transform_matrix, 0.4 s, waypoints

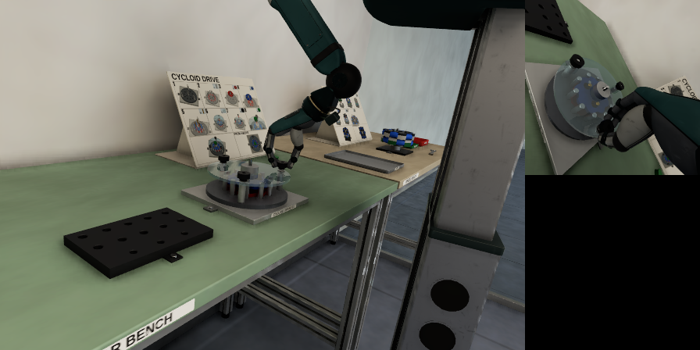R 301 -2 92, 4 -17 -98, 98 20 0, 19, tips 16 26 124, 24 62 126, 7 60 125. Base. Camera 16 809 297, 36 -89 -27, -91 -41 12
matrix: -0.196 0.980 0.037 0.301 0.965 0.199 -0.171 -0.002 -0.175 0.002 -0.985 0.092; gripper: 0.019; thumb: 0.016 0.026 0.124; index: 0.024 0.062 0.126; middle: 0.007 0.060 0.125
base: 0.000 0.000 0.000

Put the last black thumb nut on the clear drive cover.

matrix: -0.195 0.980 0.037 0.302 0.965 0.199 -0.172 -0.001 -0.176 0.002 -0.984 0.091; gripper: 0.029; thumb: 0.016 0.020 0.124; index: 0.024 0.067 0.125; middle: 0.006 0.065 0.125
